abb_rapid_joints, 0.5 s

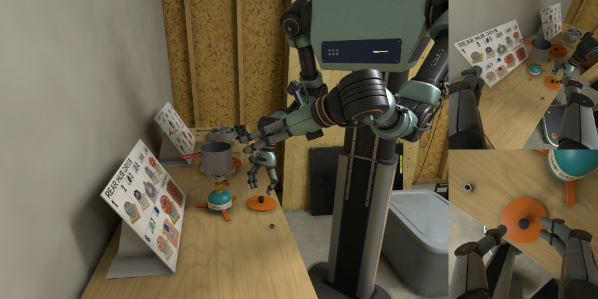R joints -32 -1 115 -1 -71 94, 287 -238 74, 21 -1 -98, -7 -100 0, 53, tips 0 -36 145, 12 34 146, -12 34 146. L joints 27 -11 88 53 -105 21, 526 -37 385, -6 -87 -49, -100 7 0, 126, tips 0 75 145, 12 -74 147, -12 -74 147. Torso joints 930. Base. Camera 1047 333 598, -66 -66 -36, -69 72 -5
T_ROB_R: MoveAbsJ [-31.7,-0.7,114.9,-1.3,-71.2,93.6], vmax, fine, tool0;
T_ROB_R: g_MoveTo 52.6;
T_ROB_R: Set_thumb [0.0,-35.7,145.3];
T_ROB_R: Set_index [11.5,33.8,146.3];
T_ROB_R: Set_middle [-11.5,34.0,146.3];
T_ROB_L: MoveAbsJ [27.2,-11.2,87.8,53.2,-104.8,20.8], vmax, fine, tool0;
T_ROB_L: g_MoveTo 126.1;
T_ROB_L: Set_thumb [0.0,75.1,145.4];
T_ROB_L: Set_index [11.5,-74.1,146.5];
T_ROB_L: Set_middle [-11.5,-74.1,146.5];
Set_torso [930.1];
Set_base [0.0,0.0,0.0];

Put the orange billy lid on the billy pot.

T_ROB_R: MoveAbsJ [-30.3,-0.4,106.8,-1.0,-64.5,93.4], vmax, fine, tool0;
T_ROB_R: g_MoveTo 35.0;
T_ROB_R: Set_thumb [0.0,-26.2,145.3];
T_ROB_R: Set_index [11.5,25.4,146.4];
T_ROB_R: Set_middle [-11.5,25.6,146.3];
Set_base [0.1,0.0,0.0];
